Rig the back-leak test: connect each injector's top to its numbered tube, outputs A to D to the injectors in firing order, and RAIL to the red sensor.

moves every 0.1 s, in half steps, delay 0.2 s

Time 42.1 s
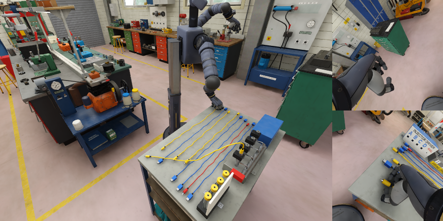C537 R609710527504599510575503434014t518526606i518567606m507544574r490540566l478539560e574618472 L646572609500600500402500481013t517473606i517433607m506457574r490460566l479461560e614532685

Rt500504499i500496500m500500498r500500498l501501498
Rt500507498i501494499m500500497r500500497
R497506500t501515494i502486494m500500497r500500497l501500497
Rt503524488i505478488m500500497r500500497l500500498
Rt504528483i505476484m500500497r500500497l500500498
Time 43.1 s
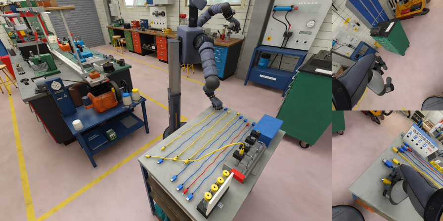C537 R609710527505599510575503434000t518539603i519560605m507544567r490540560l479540554e573618473 L646572609500600500402500481013t517473606i517433607m506457574r490460566l479461560e614532685

Ri506473480m500501498l500500498
hold
Rr499501499l500501499
hold
hold
Rr500502499
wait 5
R500500500500500500500
hold
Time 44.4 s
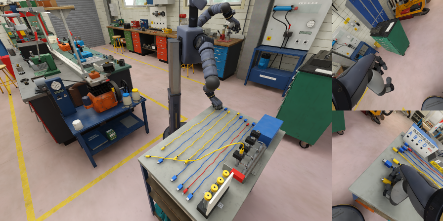C537 R609710527505599510575503434000t518539603i519560605m507545563r490543556l478542551e573618473 L646572609500600500402500481013t517473606i517433607m506457574r490460566l479461560e614532685

Ri507472478
hold
R500500500500500500500
hold
hold
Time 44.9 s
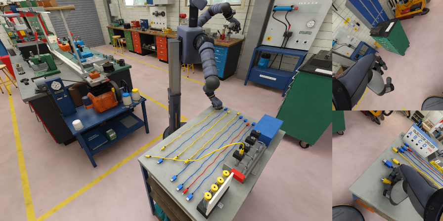C537 R609710527505599510575503434000t518539603i518560606m507545563r490543556l478542551e573618473 L646572609500600500402500481013t517473606i517433607m506457574r490460566l479461560e614532685

hold
Rt503517490i505478485
Rt501505498i502492497
Rt500499500i500501500
Rt500499500i500502500
Rt500498500i499503500
Rt500496500i499504500m500500501
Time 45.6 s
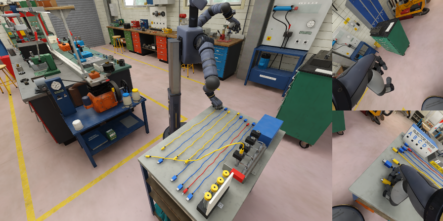C537 R609710527505599510575503434002t518537604i519561606m507545563r490543556l478542551e573618473 L646572609500600500402500481013t517473606i517433607m506457574r490460566l479461560e614532685

Rt500492501i499506501m500499505r500499502l501498503
Rt500492502i499506501m500498507r500498506l501498506
Ri499505502m500499507r500499504l500499504
Ri499504502m499500506r500499506l500499502
Ri499504502r500499505l500500502
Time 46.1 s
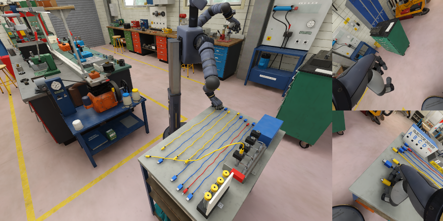C537 R609710527505599510575503434012t518528606i518567606m507543569r490541560l479539555e573618473 L646572609500600500402500481013t517473606i517433607m506457574r490460566l479461560e614532685

hold
Rt499500500
R500498497r500500501l500500502
R500488497500500503500i499502502
R501468499
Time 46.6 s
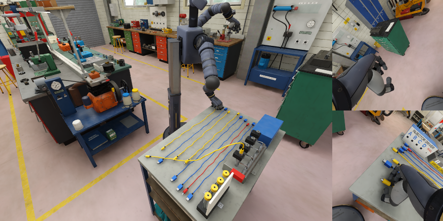C537 R609710527505599510575503434015t517527606i517569607m506543574r490540565l478539558e573618473 L646572609500600500402500481013t517473606i517433607m506457574r490460566l479461560e614532685

R501450499i500497499l501500501
R500446500500498500500i500496499
R497458500
hold
R501502499i500499500
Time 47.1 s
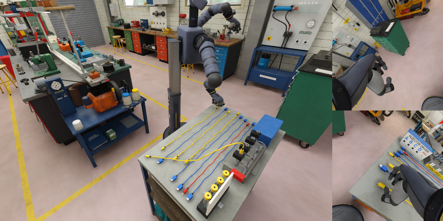C537 R609699526504599510576504435014t517527606i517568608m506543574r490540566l479539560e575612469 L646572609500600500402500481013t517473606i517433607m506457574r490460566l479461560e614532685

R501514499
R500516500
R499510501
hold
hold
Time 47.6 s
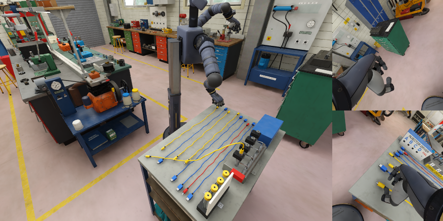C537 R609701526504599510576504435013t517527606i517568608m506543574r490540566l479539560e575612469 L646572609500600500402500481013t517473606i517433607m506457574r490460566l479461560e614532685

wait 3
R500502500
hold
hold
R500502500
R499512501
R499524501
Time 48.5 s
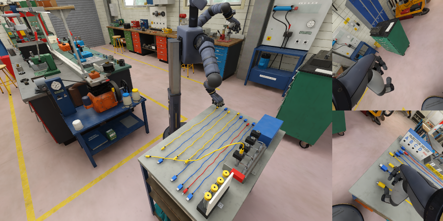C537 R609701526504599510576504435013t517527606i517568608m506543574r490540566l479539560e575613469 L646572609500600500402500481013t517473606i517433607m506457574r490460566l479461560e614532685

R499532501
R500536500500502500500
R500532500
R500522500
R500512500
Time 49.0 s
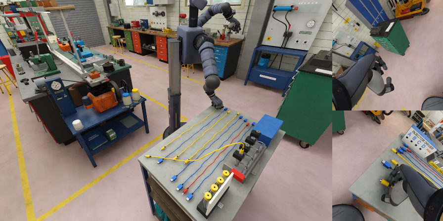C537 R609709526504599510575504434013t517527606i517568608m506543574r490540566l479539560e573617472 L646572609500600500402500481013t517473606i517433607m506457574r490460566l479461560e614532685

hold
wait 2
Rt501503500i500497501
Rt500504500
Ri500496501
Rt500503500i500496501
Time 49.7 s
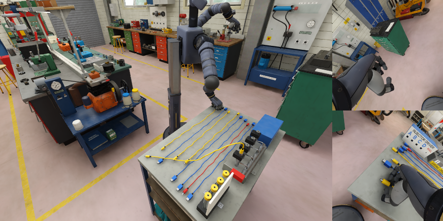C537 R609710526505599510575503434011t517528606i518566606m506543574r490540566l479539560e573618473 L646572609500600500402500481013t517473606i517433607m506457574r490460566l479461560e614532685

hold
Rt500502500i500497501
Rt500502500i500497501
Rt500502501i500497502
Rt500503501i500497502
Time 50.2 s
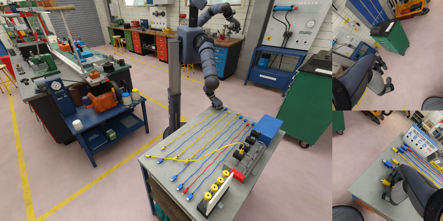C537 R609710526505599510575503434005t517532606i518562606m506543574r490540566l479539560e573618473 L646572609500600500402500481013t517473606i517433607m506457574r490460566l479461560e614532685

R496506502t501498500i500499501
Rt502511494i502490495m500500499r500500499l500500499
Rt504523485i505479486m501500497r500500497l500500497
Rt505531477i507474479
Rt504528479i506475481m500500497r500500497l501500497
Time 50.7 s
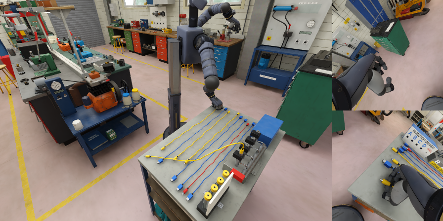C537 R609710526505599510575503434002t518534605i519559606m506543573r490540566l479539559e573618473 L646572609500600500402500481013t517473606i517433607m506457574r490460566l479461560e614532685

Rt504528480i506474480m500500497r500500497l501501498
Rm500500497r500500497l501501498
Rm500500497r500500497l500500498
hold
R499496499m500500497r500501497l500500498
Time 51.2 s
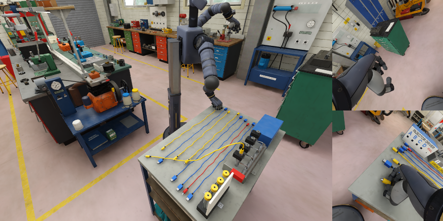C537 R609710527505599510575503434000t517538604i519559606m507543568r490540561l479540555e572618473 L646572609500600500402500481013t517473606i517433607m506457574r490460566l479461560e614532685

R499488499499498501500
R500472497495496503500i507472478m500501498l500501498e514486491
R499458489490494502500t506526481i507471477m500501498r499501498e518476486
R500450473487494502500
R497446452483492504500
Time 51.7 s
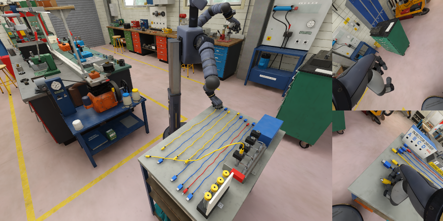C537 R609707526503600508576503435000t516539604i519560606m507543564r490541558l479540552e574617472 L646572608500600500402500481013t517473606i517433607m506457574r490460566l479461560e614532685

R496448429480490504500m500501499r500502499l500501499
R495452412480488504500
R494452404480488504500
R494452401479488503500
R492454400478488504500
